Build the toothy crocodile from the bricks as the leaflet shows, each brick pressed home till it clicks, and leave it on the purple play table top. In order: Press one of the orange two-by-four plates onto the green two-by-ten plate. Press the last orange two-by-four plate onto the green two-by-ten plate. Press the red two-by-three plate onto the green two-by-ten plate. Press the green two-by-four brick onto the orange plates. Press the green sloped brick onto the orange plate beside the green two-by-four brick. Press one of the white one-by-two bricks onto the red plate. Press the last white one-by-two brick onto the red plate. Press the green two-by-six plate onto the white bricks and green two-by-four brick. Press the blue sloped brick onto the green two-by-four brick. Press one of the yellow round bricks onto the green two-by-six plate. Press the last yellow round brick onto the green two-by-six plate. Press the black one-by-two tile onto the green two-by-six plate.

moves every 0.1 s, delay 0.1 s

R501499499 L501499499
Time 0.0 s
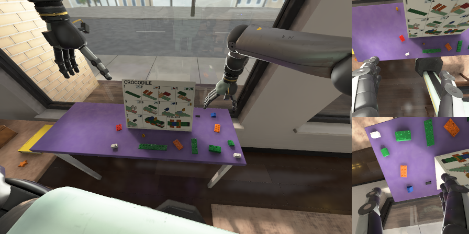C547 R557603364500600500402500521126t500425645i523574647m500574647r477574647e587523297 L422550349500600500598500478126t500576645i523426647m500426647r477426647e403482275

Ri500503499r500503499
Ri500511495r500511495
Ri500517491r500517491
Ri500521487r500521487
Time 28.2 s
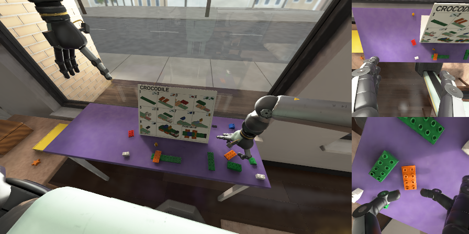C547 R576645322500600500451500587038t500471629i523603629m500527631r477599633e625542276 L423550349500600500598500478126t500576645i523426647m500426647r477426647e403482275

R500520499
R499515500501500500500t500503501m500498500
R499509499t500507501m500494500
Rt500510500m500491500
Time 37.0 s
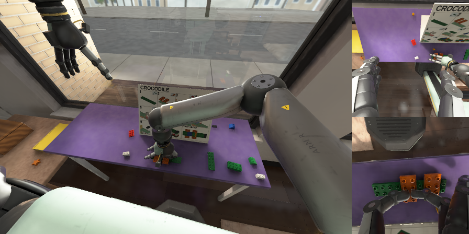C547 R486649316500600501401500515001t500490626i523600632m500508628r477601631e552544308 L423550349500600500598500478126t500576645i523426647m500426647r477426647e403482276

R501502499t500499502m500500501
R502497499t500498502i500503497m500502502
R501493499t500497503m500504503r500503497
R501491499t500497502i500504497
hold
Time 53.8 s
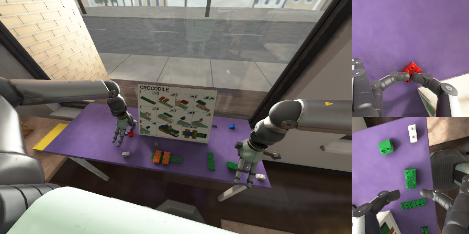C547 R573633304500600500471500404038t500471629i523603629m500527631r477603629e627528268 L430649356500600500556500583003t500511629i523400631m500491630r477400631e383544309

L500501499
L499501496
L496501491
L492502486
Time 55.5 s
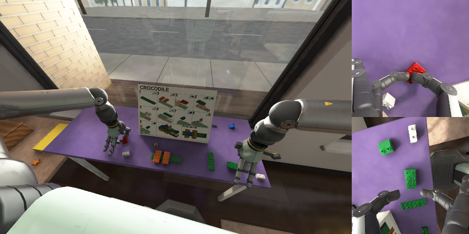C547 R573634304500600500471500404038t500471629i523603629m500527631r477603629e627528268 L422650342500600500556500583003t500511629i523400631m500490631r477400631e373547297

L501483499500502500500t500501499m500500499
L501482499500512500500t500503499m500498499
L501486500500524500500t500506499m500495499
L500488500499531500500t500509499m500491499
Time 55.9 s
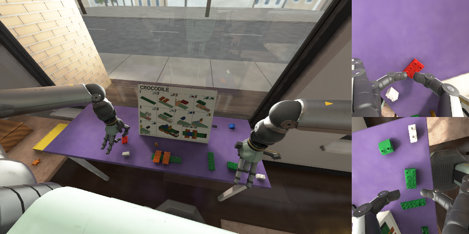C547 R573633304500600500471500404038t500471629i523603629m500527631r477603629e628528268 L422643342500600500566500575012t500515629i523400631m500486631r477400631e372546296

L501490500499533500500t500511501m500489500e503492503
L503492501500530500500t500512501m500489500
L503495502500524500500m500492500
L503504502500514501500
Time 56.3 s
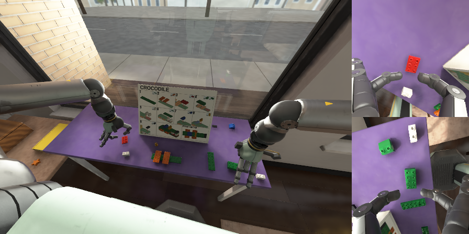C547 R573633304500600500471500404038t500471629i523603629m500527631r477603629e628528268 L423640343500600499593500537035t500527630i523400631m500474631r477400631e373543296

L502511501500505500500
L501509500500501500500t500502500
Lt500501499
hold
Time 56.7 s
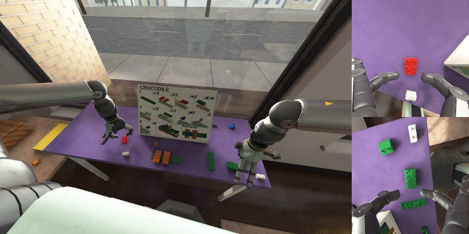C547 R573633304500600500471500404038t500471629i523603629m500527631r477603629e628528267 L423643344500600499596500529042t500531630i523400631m500471631r477400631e374544298

hold
L500507498501499500500
L500515497
L500517497
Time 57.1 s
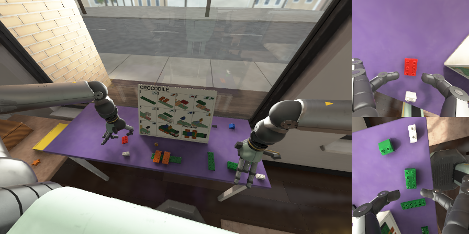C547 R573633304500600500471500404038t500471629i523603629m500527631r477603629e627528268 L423645343500600500595500530043t500531629i523400631m500471631r477400631e374545298

L500513499
L501507499
L501502499
hold
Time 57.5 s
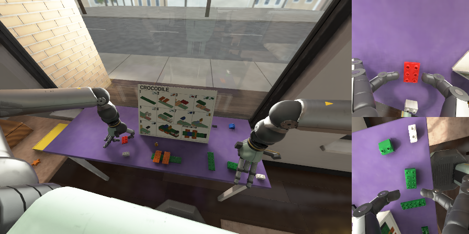C547 R573633304500600500471500404038t500471629i523603629m500527631r477603629e628528268 L423650343500600500595500530043t500531629i523400631m500471631r477400631e375546299

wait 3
L500500499
L500501499
L500502499
L500502499
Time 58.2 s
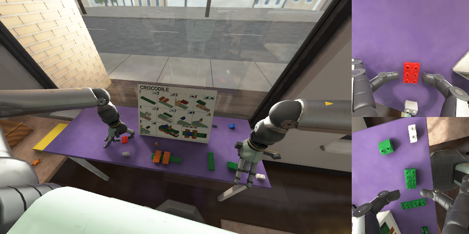C547 R573633304500600500471500404038t500471629i523603629m500527631r477603629e628528268 L423651343500600500595500530043t500531629i523400631m500471631r477400631e375547299

L500501499
hold
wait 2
L501500499
L501501499
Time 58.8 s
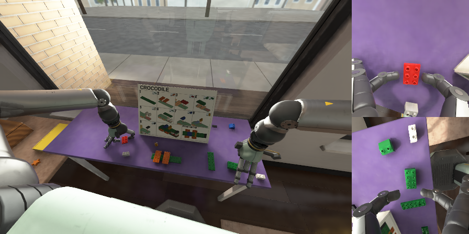C547 R573633304500600500471500404038t500471629i523603629m500527631r477603629e628528268 L423652343500600500595500530043t500531629i523400631m500471631r477400631e375547300

L500502499
hold
L500501499
L500502499500499500500
hold
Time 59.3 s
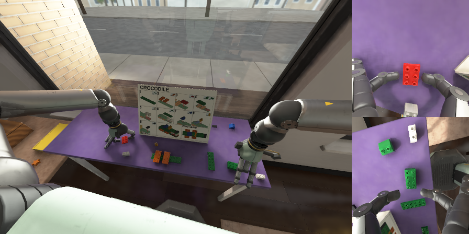C547 R573633304500600500471500404038t500471629i523603629m500527631r477603629e627528268 L423653343500600500595500530043t500531628i523399631m500471630r477399631e375547300

Lt500500501
Lm500500501
hold
L500501499
hold
L500500498500501500500t500498501i500498498m500501501r500498498
Lt500494501m500505501
Lt500491500m500508500
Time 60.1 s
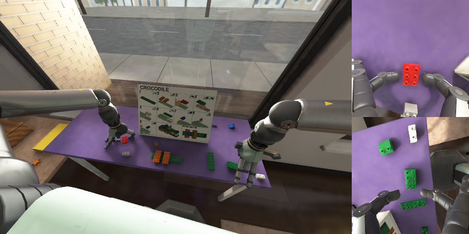C547 R573633304500600500471500404038t500471629i523603629m500527631r477603629e627528268 L423652343500600500595500530041t500530629i523400631m500471630r477399631e375547300

L500498499t500489500m500511500
L500495499t500490500m500512500
L500491499t500498500m500502500
L500489499t500504498i500498498m500502498r500498498
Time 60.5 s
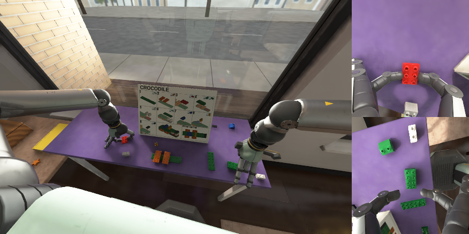C547 R573633304500600500471500404038t500471629i523603629m500527631r477603629e627528268 L423651343500600500595500530025t500522630i523400632m500479632r477400631e374547299

L500487499t500502497i500501500m500505496r500501500
L500487499i500504503m500505497r500504503
L500492499t500496498i500505504m500508497r500505504
Lt500499501i500494494m500499502r500494494
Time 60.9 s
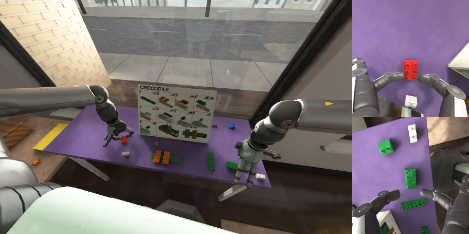C547 R573633304500600500471500404038t500471629i523603629m500527631r477603629e628528268 L423646343500600500595500530023t500524628i523405636m500483628r477405636e373546298

Lt500495501m500501502
Lm500500503
Lt500495501m500502501
Lt500495500
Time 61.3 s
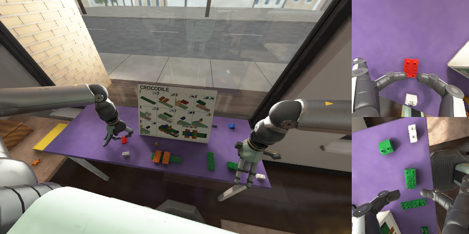C547 R573633304500600500471500404038t500471629i523603629m500527631r477603629e628528268 L423646343500600500595500530017t500520629i523403634m500485630r477403634e374546298

Lt500498500i500495496m500503499r500495496
L501498499t500499499m500503498
L501494499t500504499m500498499
L500491499t500509501m500489501
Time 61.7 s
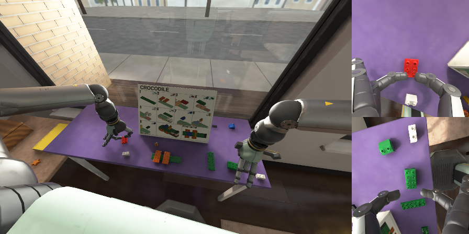C547 R573633304500600500471500404038t500471629i523603629m500527631r477603629e628528268 L423646343500600500595500530011t500517629i523400631m500488629r477400631e374545298

L500493499t500512502i500498498m500485501r500498498
Lm500488501
hold
Li500498498r500498498
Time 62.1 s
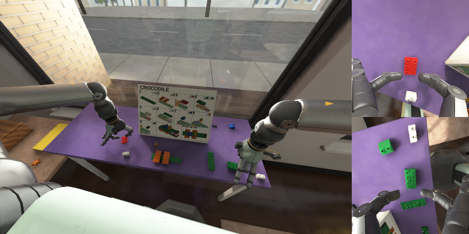C547 R573633304500600500471500404038t500471629i523603629m500527631r477603629e628528268 L423644343500600500595500530035t500527630i523399631m500474631r477399631e373545297

Lt500501500
Lt500500499
Lt500500499
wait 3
L500509499
L500518499
